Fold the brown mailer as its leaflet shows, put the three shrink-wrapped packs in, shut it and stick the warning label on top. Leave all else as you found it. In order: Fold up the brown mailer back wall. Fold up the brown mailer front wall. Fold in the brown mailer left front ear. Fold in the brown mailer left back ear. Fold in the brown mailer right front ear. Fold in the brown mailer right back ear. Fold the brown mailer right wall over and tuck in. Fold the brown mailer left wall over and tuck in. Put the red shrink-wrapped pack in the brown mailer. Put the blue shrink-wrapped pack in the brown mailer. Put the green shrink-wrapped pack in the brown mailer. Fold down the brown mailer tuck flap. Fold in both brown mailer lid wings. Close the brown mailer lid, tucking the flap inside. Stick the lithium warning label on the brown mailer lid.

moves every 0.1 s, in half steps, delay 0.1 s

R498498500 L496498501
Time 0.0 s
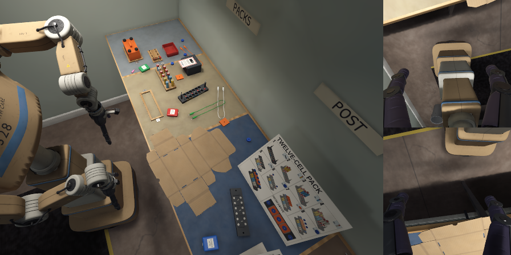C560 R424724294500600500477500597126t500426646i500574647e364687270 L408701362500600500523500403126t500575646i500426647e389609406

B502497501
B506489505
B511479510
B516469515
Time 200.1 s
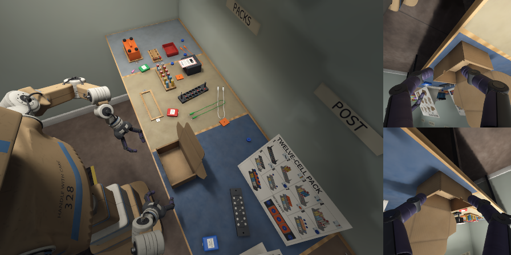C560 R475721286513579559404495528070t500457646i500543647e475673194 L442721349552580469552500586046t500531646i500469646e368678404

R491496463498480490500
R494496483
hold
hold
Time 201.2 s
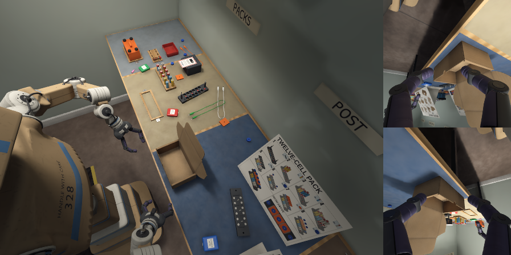C560 R474721279510580560401500516070t500457646i500543647e472670184 L441721349552580469552500586046t500531646i500469646e368679404

hold
R504498493498504500500t500493500i500507500
R519500483497514503500
R532502472497524505500
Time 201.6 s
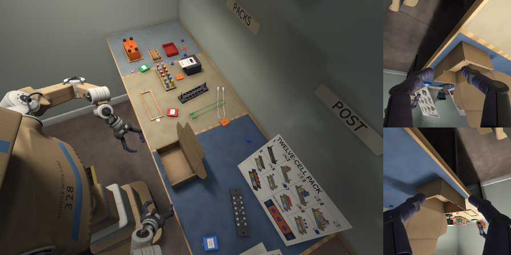C560 R475721278511580559402500519077t500453646i500546647e472670184 L441720349552580469552500586046t500531646i500469646e368678404

R542504463495534505500
R551504457493542506500
R557506453492546508500
R560506450492548508500
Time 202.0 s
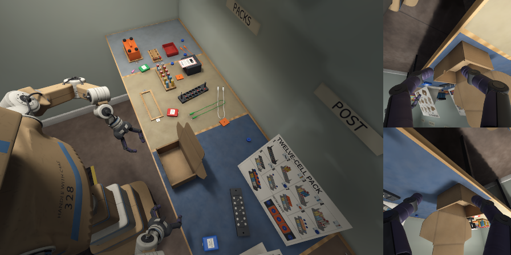C560 R485722270522583551411497544083t500450646i500550647e471667181 L441720349552580469552500586046t500531646i500469646e368678404

R565506447492552508500
R565506445492554508500e515476511
R565506447490554509500e526462514
R565506447489554507500e529456520
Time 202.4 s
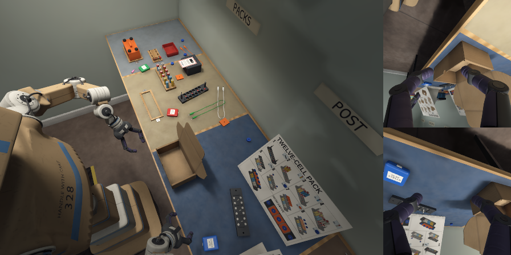C560 R500725258533588535435495576083t500450646i500550647e473663181 L441720349552580469552500586046t500531646i500469646e368678404

R560506452491550506500e526462521
R557504455491546506500e523472525
R552502459493540506500e520470524
R543502465495534505500e518470522
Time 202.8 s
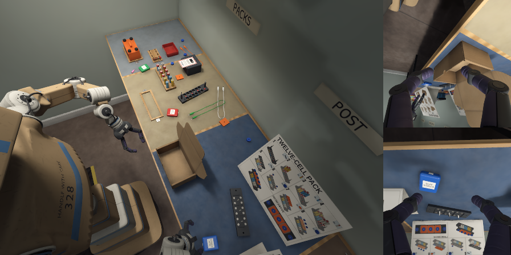C560 R514726248537591516466498594083t500450646i500550647e478655185 L441720349552580469552500586046t500531646i500469646e368678404

R534502471495528505500e515476521
R522500480497520503500e511486518
R510498489e505496511
Re503496505
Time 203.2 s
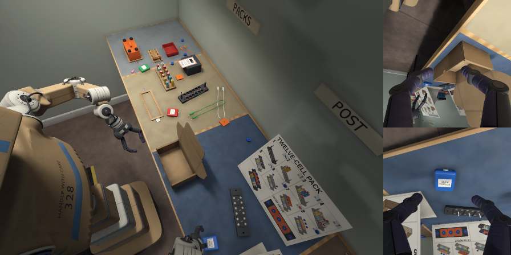C560 R521727242536593507483499599083t500450646i500550647e481650188 L441720349552580469552500586046t500531646i500469646e368678404

hold
R498496500
hold
R502506500t500506500i500495500
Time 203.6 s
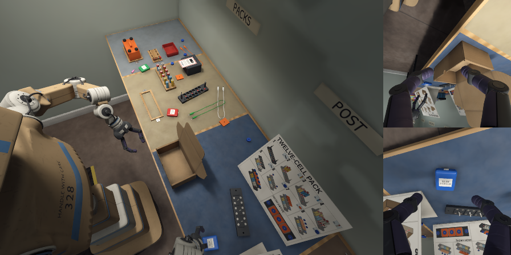C560 R521727242537593506484499599083t500450646i500550647e481649188 L441720349552580469552500586046t500531646i500469646e368678404

R512530499500502500500
R520550499500504500500i500495500
R525562500500504498500t500501500i500496500
R525564500500504498500t500498500i500498500
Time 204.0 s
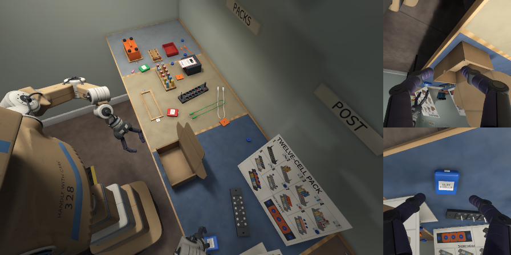C560 R524734242536593506486500599074t500455646i500546647e481652190 L441720349552580469551500586046t500531646i500469646e368678404

R518558500t500501500i500494500
R511548502t500501500i500499500
R504534501i500501500
R500518500
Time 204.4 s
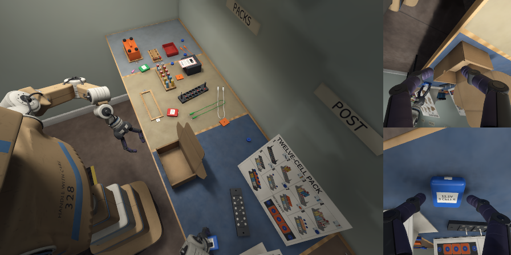C560 R529748242537593505487500599069t500456646i500542647e481659194 L441720349552580469552500586046t500531646i500469646e368678404

R498506499
hold
hold
hold
R498498500t500503500i500496500 L510502533500494500500t500504500i500496500e487478515
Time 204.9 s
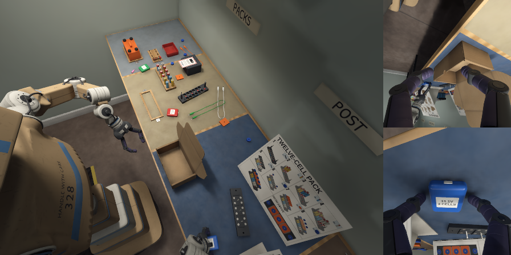C560 R529750242537593505487500599071t500456646i500543647e481660194 L441720349552580469552500586046t500531646i500469646e368678404

R498496500t500505500i500495500 L525506570500486500500t500516500i500485500e475470523
R496486501t500505500i500495500 L534506599500480498500t500518500i500482500
R496472501t500505500i500495500 L539508612500476498500
R496454499t500505500i500495500 L545510625500472498500
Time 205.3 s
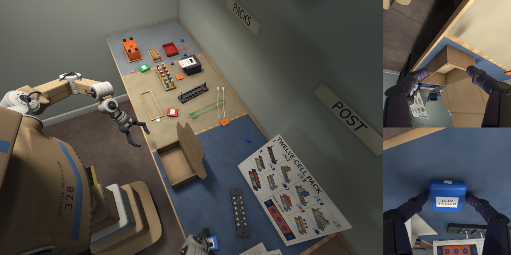C560 R529749242537593505487500599063t500460646i500539647e481660194 L446722362554580474544500590071t500545647i500457647e363674408

R489442498t500505500i500495500 L549512632500470498500i500497500
R479430497t500505500i500495500 L549510636501470498500
R469426499500498500500t500505500i500495500 L548510630502470500500
R459440508500490500500t500505500i500495500 L546508621502472500500
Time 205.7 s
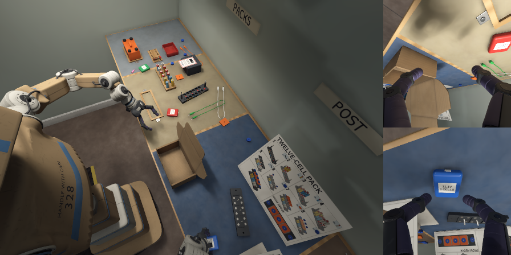C560 R527737242537593505487500599051t500466646i500534647e481655191 L457725391559579485524501597083t500550646i500451647e362671409

R449460519500482500500t500505500i500495500 L540508607501476498500
R439470529502470500500t500505500i500495500 L534506589501480498500
R430472542503458497500t500505500i500495500 L524504566502484500500
R422476552503448497500t500505500i500495500 L512500534502490500500
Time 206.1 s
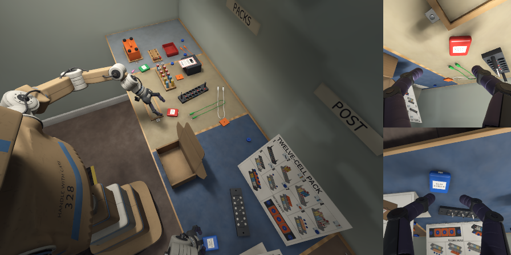C560 R518728245537592509477499597041t500472646i500529647e480651187 L465727413561579494508501600083t500550646i500450647e369670409

R417478557503440497500t500505500i500495500e500496500
R414480562505434497500t500505500i500495500e500496500
R415482566507432496500t500505500i500495500
R419486567505432497500t500505500i500495500
